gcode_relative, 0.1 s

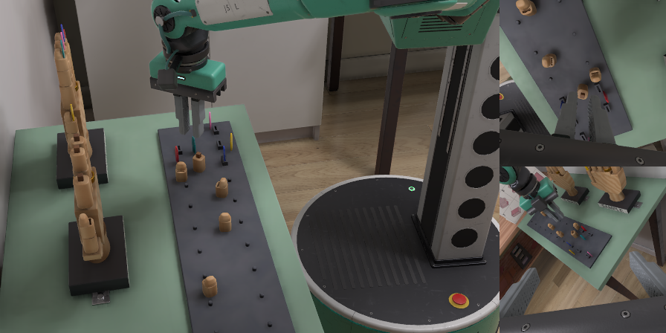R 457 8 261, 31 77 -55, 75 -56 -36, 110. L 522 344 108, 0 1 -100, 88 -48 0, 14. Base. Camera 515 1314 787, -7 -78 -62, -100 9 0

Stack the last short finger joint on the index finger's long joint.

T1 G91 G1 X-0.1 Y-0.4 Z0.0
T2 G91 G1 X-2.3 Y-7.6 Z-11.9 A-0.2 B0.4 C-1.1 S13.9
